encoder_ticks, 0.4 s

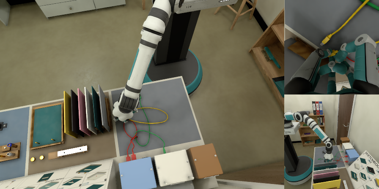R joints 39 72 59 -22 47 -7, 565 -491 34, -11 -26 -96, 96 -29 -3, 9, tips 0 -11 148, 26 -8 108, 7 11 148, -6 11 148, 20 6 93. Torso joints 733. Base. Camera 867 -400 927, -40 4 -91, 19 98 -4
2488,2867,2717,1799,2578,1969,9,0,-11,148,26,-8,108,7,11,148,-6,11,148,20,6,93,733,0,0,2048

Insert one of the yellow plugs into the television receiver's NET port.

2488,2846,2731,1802,2586,1965,0,0,4,140,26,-8,109,5,6,145,-1,1,142,20,7,93,733,0,0,2048
